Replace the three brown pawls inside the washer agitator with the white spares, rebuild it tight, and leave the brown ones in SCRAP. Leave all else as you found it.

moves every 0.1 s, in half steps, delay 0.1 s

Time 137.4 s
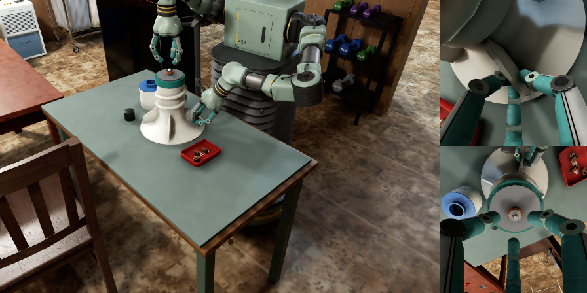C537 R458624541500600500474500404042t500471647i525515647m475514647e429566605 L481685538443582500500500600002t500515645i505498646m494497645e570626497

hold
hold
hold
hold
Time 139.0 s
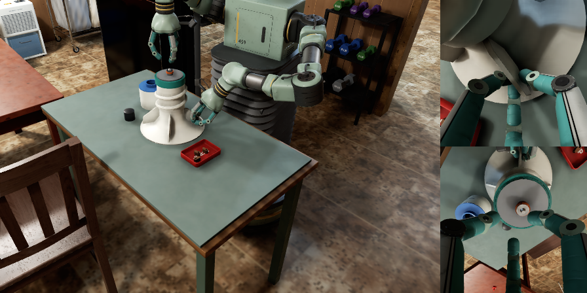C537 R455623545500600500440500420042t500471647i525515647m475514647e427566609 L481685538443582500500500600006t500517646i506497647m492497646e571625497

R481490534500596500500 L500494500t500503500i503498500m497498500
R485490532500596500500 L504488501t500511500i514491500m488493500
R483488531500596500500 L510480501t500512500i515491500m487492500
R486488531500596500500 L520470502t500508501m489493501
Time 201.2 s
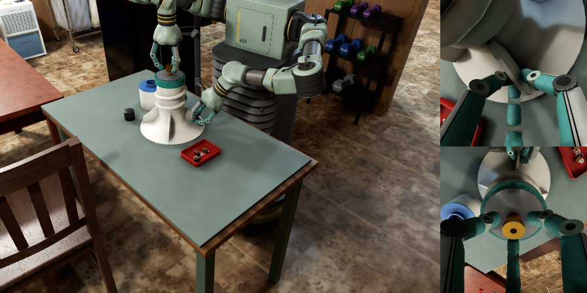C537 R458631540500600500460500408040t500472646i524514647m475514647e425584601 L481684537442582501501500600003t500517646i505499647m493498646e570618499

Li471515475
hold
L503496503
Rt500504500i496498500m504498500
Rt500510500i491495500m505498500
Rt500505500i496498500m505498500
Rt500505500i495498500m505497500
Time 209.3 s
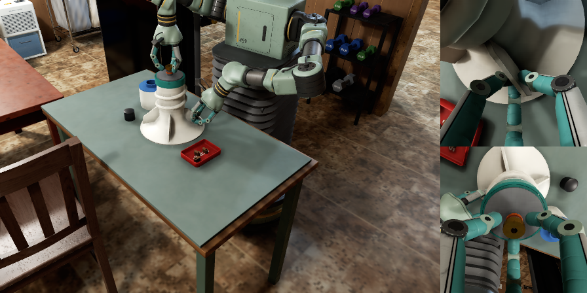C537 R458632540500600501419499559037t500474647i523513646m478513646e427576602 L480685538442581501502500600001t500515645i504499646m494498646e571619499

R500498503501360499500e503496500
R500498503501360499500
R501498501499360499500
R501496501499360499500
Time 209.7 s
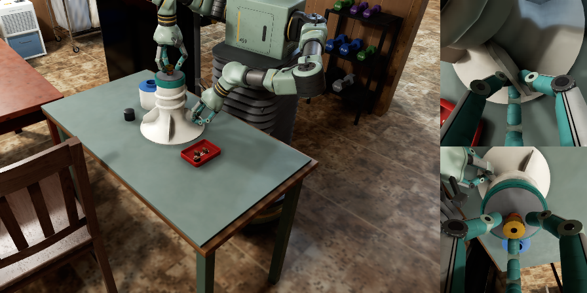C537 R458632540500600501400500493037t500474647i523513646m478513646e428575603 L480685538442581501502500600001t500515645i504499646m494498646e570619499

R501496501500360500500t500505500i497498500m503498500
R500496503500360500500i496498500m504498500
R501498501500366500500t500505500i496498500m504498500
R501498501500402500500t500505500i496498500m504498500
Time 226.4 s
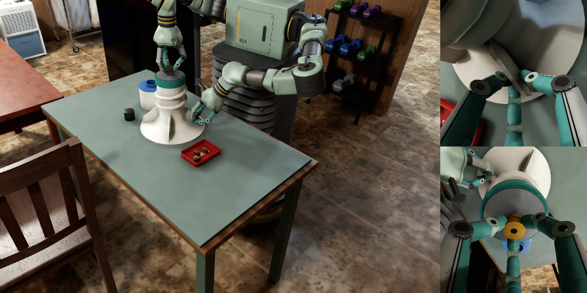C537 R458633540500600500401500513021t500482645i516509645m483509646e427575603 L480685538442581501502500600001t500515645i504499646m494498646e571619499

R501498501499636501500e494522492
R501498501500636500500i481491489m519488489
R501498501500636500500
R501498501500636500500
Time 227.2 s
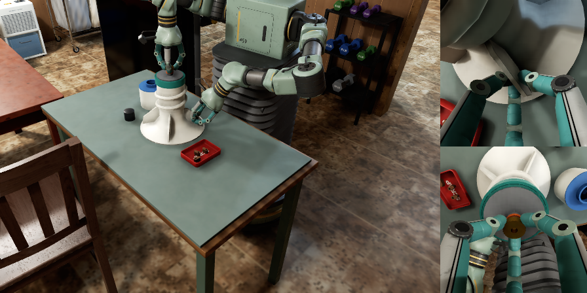C537 R458633540500600500509500600022t500481646i519507646m485510646e426581602 L480685538442581501502500600001t500515645i504499646m494498646e570619499

R500498503500634500500t500518490i472491484m520483485
R500498503500618500500t500521489i469490481m522482483
R500498503500596500500i469491481
R500496506500568500500i468492481m521482484
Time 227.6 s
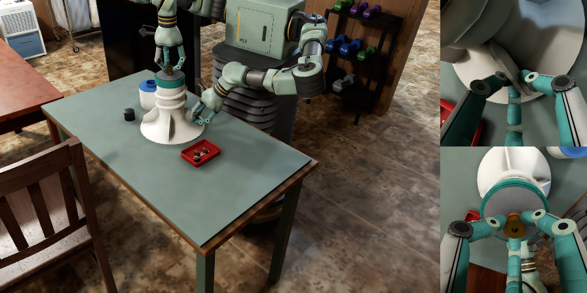C537 R458633539500600500574500567021t500482645i520506646m487510645e425584601 L480685538442581501502500600001t500515645i504499646m494498645e570619499

R503498503500476500500i468495482m520480484 L500498503500500500500
Ri469497483m521478483
hold
hold
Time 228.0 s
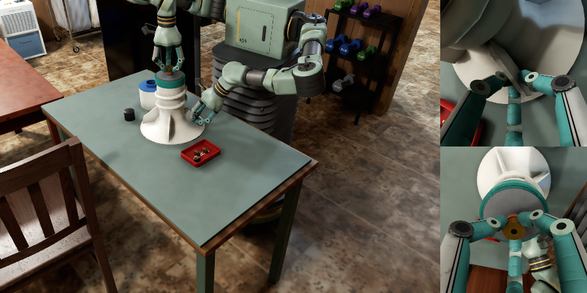C537 R458633540500600500578500563020t500482645i517505645m484511646e425584601 L480685538442581501502500600001t500515645i504499646m494498646e571619499

Ri471496483m524479482
R501498501500502500500
hold
hold
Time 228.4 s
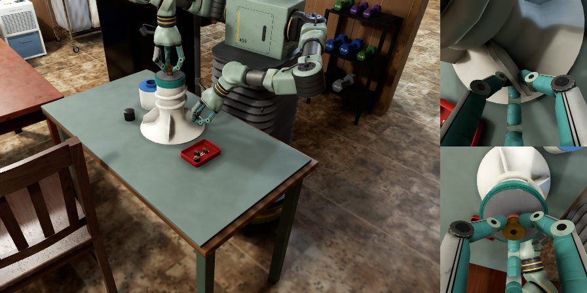C537 R458633540500600500576500565020t500482645i516506645m483510646e425583601 L480685538442581501502500600001t500515645i504499646m494498646e571619499

Rt500519489i471497483m524478482
R501498501
hold
Li473515476m526514478
Ri470497483
Rt500514493i477494488m519483487
R506496500500498500500t500505498i492499497m507494497
R507496498499488501500t500499500i501500500m500501500
R507498498499454501500t500498500i502501500m499501500
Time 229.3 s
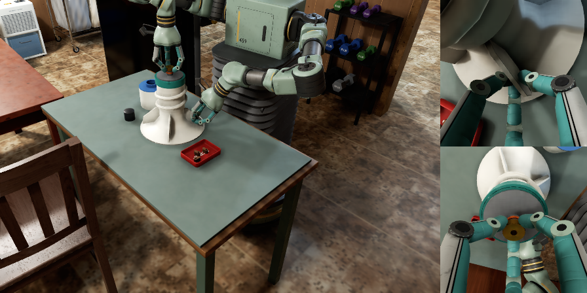C537 R457633540500600500577500564021t500483645i516506645m482510646e425584601 L480685538442581501502500600001t500515645i504499646m494498646e571619499

R507498498499414501500t500497500i502502500m497501500 Li472515476m527514478
R506498500501384501500t500497500i502502500m496502500
R504496501501372501500t500498499i501501499
R501498501500370500500i500500499m498501500
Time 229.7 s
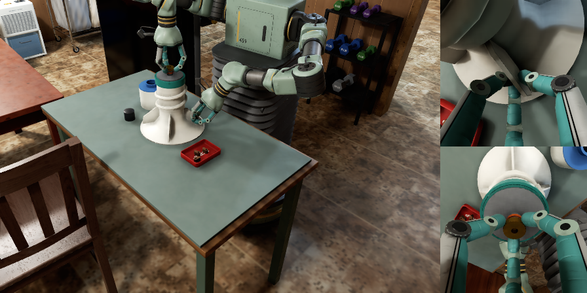C537 R458633539500600500548500588029t500479646i520509646m480512646e426582601 L480685538442581501502500600001t500515645i504499646m494498646e570619499

R501496501500370500500
R500498503500368500500
R500496503500368500500 L501498501
R500498503500368500500
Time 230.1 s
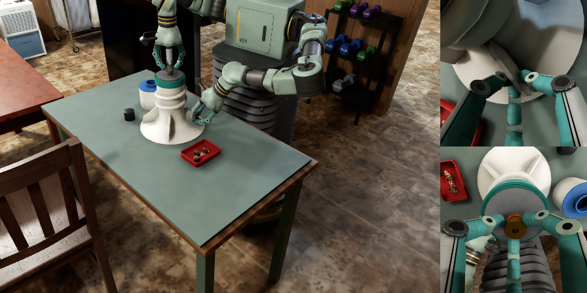C537 R458633539500600500477500597031t500478645i521510645m478513646e427578602 L480685538442581501502500600001t500515645i504499646m494498646e570619499

R501498501500370500500
R501498501500370500500t500499501
R501496501500368500500t500500502i499501502m503498500
R501498501500368500500t500501502i498501502m504498500
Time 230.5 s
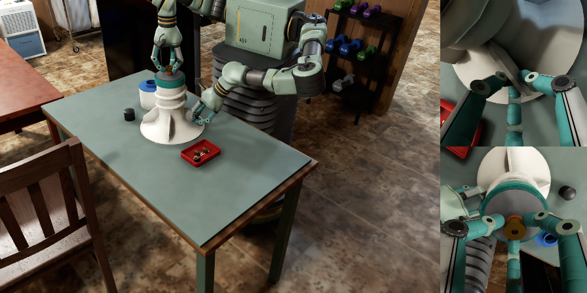C537 R458633539500600500417500556031t500477645i521510645m478513646e427576603 L480685538442581501502500600001t500515645i504499646m494498646e570619499

R501498501500376500500t500502501m504498500
R501498501500410500500t500504500i496499500m504498500
R501496501500448500500t500502499i496498498m504498498
Rt500509496i488493494m513493494
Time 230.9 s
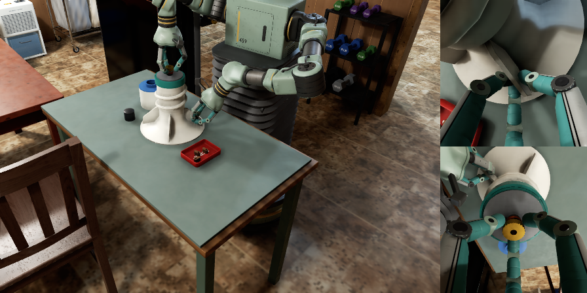C537 R458633539500600500400500490027t500479647i519510647m481511647e428574603 L480685538442581501502500600001t500515645i504499646m494498646e570619499

Rt500512494i485491491m517491490
Rt500513493i483491490m520490489
R501496501t500513494i483490490m521490489
Rt500513494m520491489
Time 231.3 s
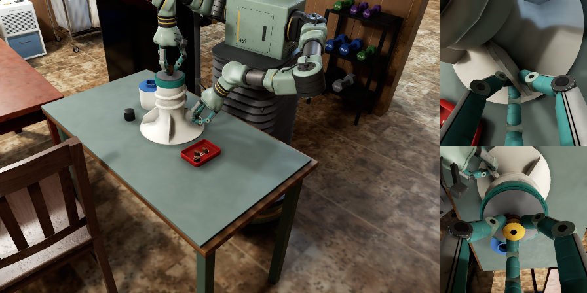C537 R458633539500600500402500481022t500481645i516509645m482509646e428574603 L480685538442581501502500600001t500515645i504499646m494498646e570619499

hold
hold
R501496501500502500500
R501496501500516500500
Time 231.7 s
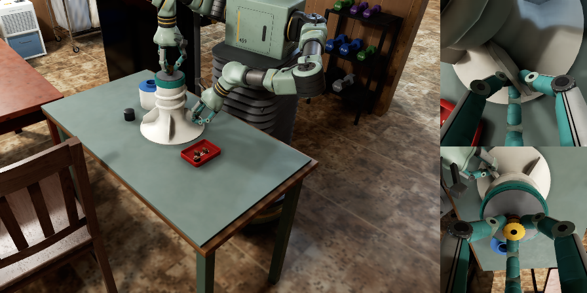C537 R458633539500600500402500481022t500481645i516509645m482509646e428574603 L480685538442581501502500600001t500515645i504499646m494498646e570619499

R501496501500538500500
R501496501499556501500
R501496501499568501500
R501496501500572500500i481493490
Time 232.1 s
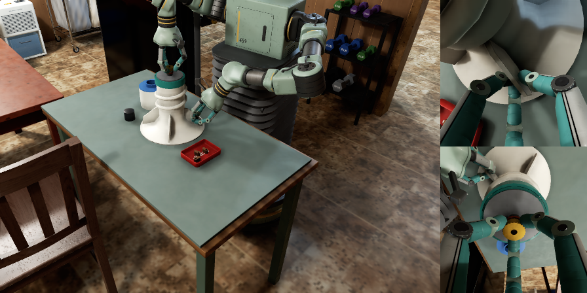C537 R458633539500600500400500497022t500481645i517507645m483511646e428574603 L480685538442581501502500600001t500515645i504499646m494498646e570619499

R503496503500574500500i481495490m517487489
R503494503500574500500i480497491m516484489
R503494503500574500500t500514493i477498489m518481487e497514495
R502494504500574500500t500516492i474498487m519477485
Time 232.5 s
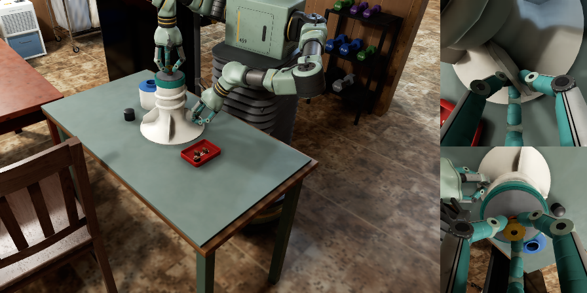C537 R458633539500600500407500537021t500483645i517503644m486515645e428575603 L480685538442581501502500600001t500515645i504499646m494498646e570619499

R502494504500574500500t500518490i471499484m520474482
R502494504499568501500i470501485m518471482
R503496503500482500500i470504485m516469481
Ri474507488m515467482
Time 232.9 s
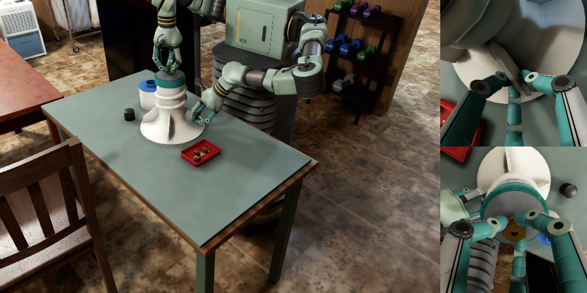C537 R458633539500600500430500571019t500484644i515499643m489518645e427577602 L480685538442581501502500600001t500515645i504499646m494498646e571619499

R506496503i475509488m516465481
hold
Ri476508489m520466480
R503498503500502500500
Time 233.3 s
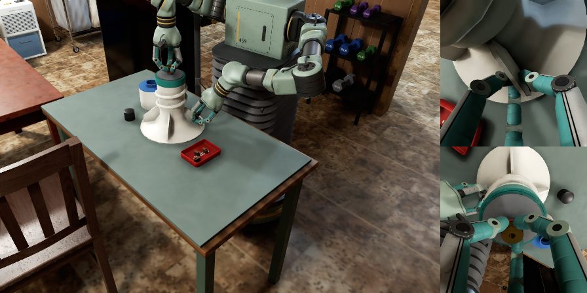C537 R457633539500600500419500558018t500484644i512501643m483516646e427577602 L480685538442581501502500600001t500515645i504499646m494498646e571619499

Ri477509489m520465479
Ri477510490
hold
Rt501516491i479508490m522467479
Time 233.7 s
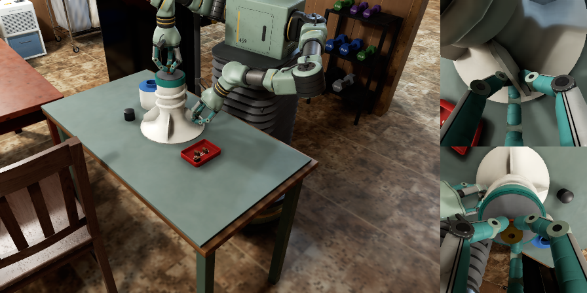C537 R457633539500600501419499559018t500484644i511502643m482516646e427576602 L480685538442581501502500600001t500515645i504499646m494498646e571619499

Rt500508496i489504496m511483493 Lt500475485i466518467m532517470
Rt500499500i501500500m501500500 Lt500474483i465519464m533518467
Rt500498500i501501500m499501500 L503500500m534518467
R506498503t500497500i502502500m498500500 L503502500
Rt500496500i502503500m496500500
hold
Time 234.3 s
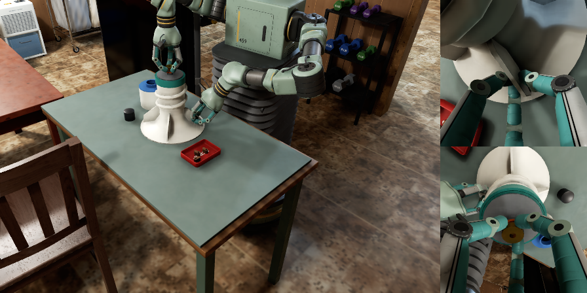C537 R458633539500600501419500559024t500482644i514503644m481519647e427576602 L480685538442581501502500600000t500515645i504499646m495499645e571619499

R503496505500488500500i501502500m497500500
R505496510497470500500m499500500
R506494511497452500500i500502500m501499500
R505496510499440499500i499501499m502499500 L501502501
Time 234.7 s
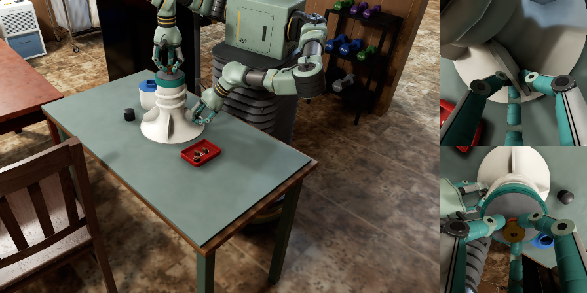C537 R458633540500600500416500554029t500479644i517505644m477518647e427576603 L480685538442581501502500600000t500515645i504499646m495499645e571619499

R503496505500432500500i498501499
R503498503500428500500
R503496503500442500500i496499498
R503496503500464500500
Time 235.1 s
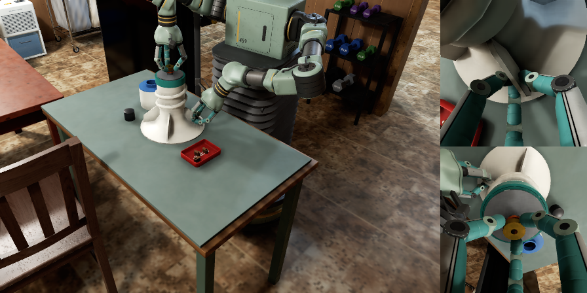C537 R458632541500600500402500521029t500479644i518507644m479517647e427575604 L480685538442581501502500600000t500515645i504499646m495499645e571619499

Ri496497498
R501498501t500498501i500502501m499497500
Rt500500502i503505502m502494500
hold
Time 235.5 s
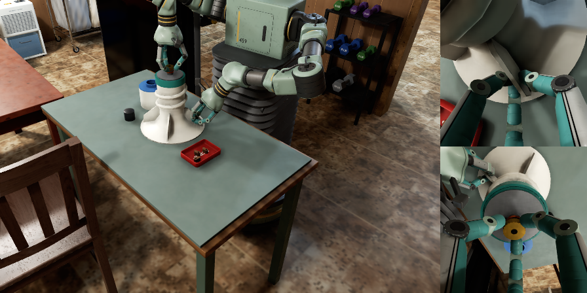C537 R458632541500600500400500505029t500479645i518508644m479517647e427575604 L480685538442581501502500600000t500515645i504499646m495499645e571619499

Rt500502501i503503502m503496500
Rt500504500m504497500
Rt500503499i497498499m504497498
Rt500512494i483490492m516490491
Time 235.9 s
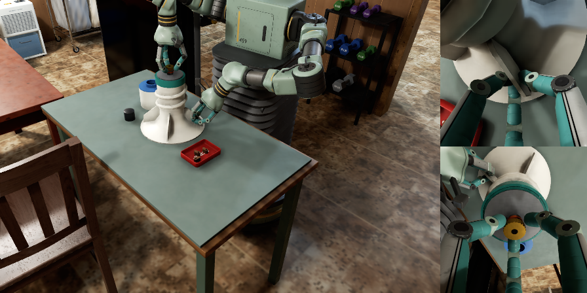C537 R458632541500600500400500505028t500480646i521512647m481511647e427575604 L480685538442581501502500600000t500515645i504499646m495499645e571619499

Rt500520489i473485483m526484482
Rt500513494i485491492m518489490
Rt500514493i483491491m521488488
Rt500517491i480489488m524487485
Rt500519490i478488486m526485483
hold
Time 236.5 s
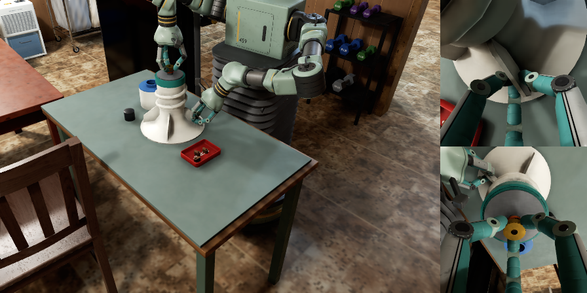C537 R458633541500600500400500505021t500482645i516509645m483510646e427575604 L480685538442581501502500600000t500515645i504499646m495499645e571619499

Rt500521488i475486483m529484480
Rt500524486i472485480m532482476
R501496501500502500500t500526483i469483476m535480472
R503496503500512500500
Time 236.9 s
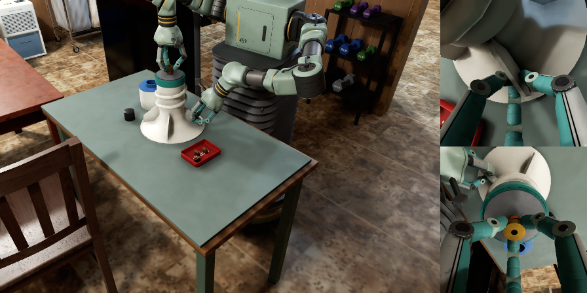C537 R458633541500600500400500505021t500483645i516509644m483510645e427575604 L480685538442581501502500600000t500515645i504499646m495499645e571619499

R503496503500522500500
R503494503500532500500t500525484
R501494501500534500500t500519489i475488483m528482480
R501494501500536500500t500516491i477491486m524483483
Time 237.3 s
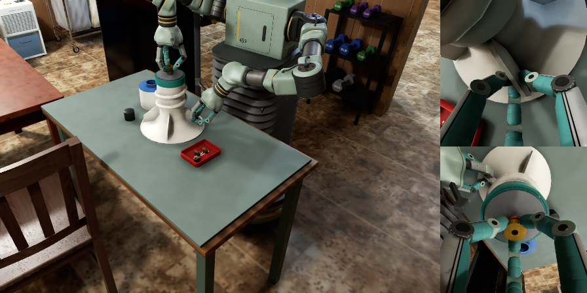C537 R458633541500600500401500515020t500484644i517507644m484511645e427575604 L480685538442581501502500600000t500514645i504499646m495499645e571619499

R501496501500536500500m523482483
R501496501499538501500t500518491i474492485m524480482
R503496503500538500500t500521488i470491481m527477478
R503496503500538500500t500523486i467491478m529474474
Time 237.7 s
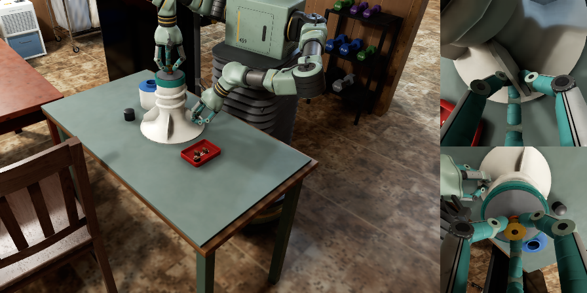C537 R458633541500600500406500535020t500484644i518505644m485513645e427576604 L480685538442581501502500600000t500514645i504499646m495498645e571619499

R501496501500536500500t500524485i465491476m530472473
R501496501500528500500i464492476m528471472
R501494501500522500500i464494476m528470472 L503502503
R501494501500516500500m527468471
